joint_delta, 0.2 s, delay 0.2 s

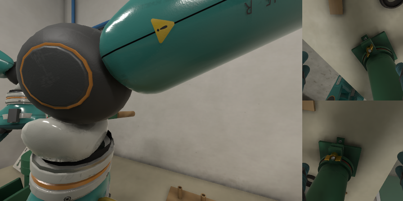R joints 113 11 -94 106 -98 53 110, 262 184 149, 6 27 -96, -98 -19 -12, 126, tips 0 -76 146, 12 74 146, -12 74 146. L joints 70 113 -78 117 -66 71 -21, 291 439 199, -12 -17 -98, 81 -59 1, 126, tips 0 75 145, 12 -74 146, -12 -74 147. Torso joints 478. Base. Head 25 0. Camera 190 38 355, 91 42 0, 42 -91 0

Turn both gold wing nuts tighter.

R465447470453445474493500t500500500i500499500m500500500 L451465461459519449274500t500500500i500500500m500500500 E500500
